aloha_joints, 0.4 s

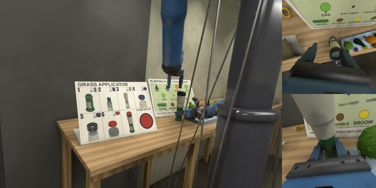R joints -16 -9 66 145 -18 29, 488 -57 51, 85 43 -31, 45 -89 1, 41. L joints -27 25 87 1 -110 -152, 524 -15 235, 1 -2 -100, 1 -100 2, 75. Torso joints 845. Base. Camera -559 440 372, 96 -19 -18, -18 -98 7
[-0.472, 0.437, 1.511, 0.015, -1.928, -2.652, 0.79, -0.283, -0.152, 1.147, 2.535, -0.310, 0.514, 0.44, 0.845, 0.000, 0.000, 0.000]

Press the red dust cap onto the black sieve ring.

[-0.247, 0.405, 1.550, 0.028, -1.873, -2.208, 0.79, -0.284, -0.154, 1.149, 2.533, -0.308, 0.515, 0.33, 0.845, 0.000, 0.000, 0.000]
